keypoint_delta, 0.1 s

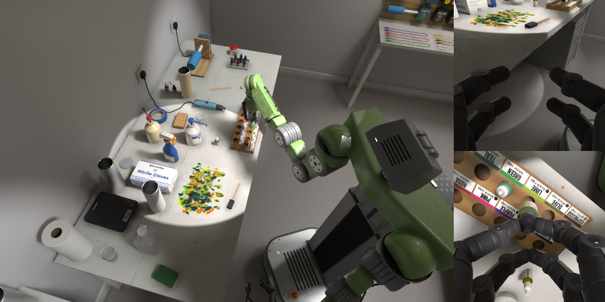R 138 1167 1046, 0 100 0, 38 0 -93, 10, tips 18 -15 145, 18 12 145, -18 3 146, -18 -6 145. L 133 1266 209, -26 26 93, 96 0 26, 40, tips 19 27 147, 18 -28 147, -18 -28 147, -18 28 146. Base. Camera 1328, 1 82 58, 100 -1 0

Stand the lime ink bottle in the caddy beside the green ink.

R498510500504500490496500509t500528484i497460473m500459468r500539470 L500500500504500501496500499t500500500i500499500m500500500r500500500 B500500500
